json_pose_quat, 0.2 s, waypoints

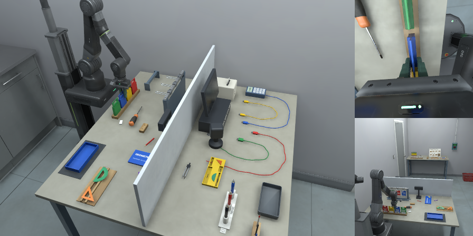R 354 -98 81, -1 0 -100, -100 -2 1, 15. Base. Camera 1281 -1401 1162, -30 71 -64, 93 36 -4
{"arm": {"position": [0.354, -0.098, 0.081], "rotation": [0.002, 0.714, -0.700, -0.003], "gripper": 0.015}, "base": [0.000, 0.000, 0.000]}

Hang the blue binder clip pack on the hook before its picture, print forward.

{"arm": {"position": [0.358, -0.097, 0.111], "rotation": [0.002, 0.714, -0.700, -0.002], "gripper": 0.013}}
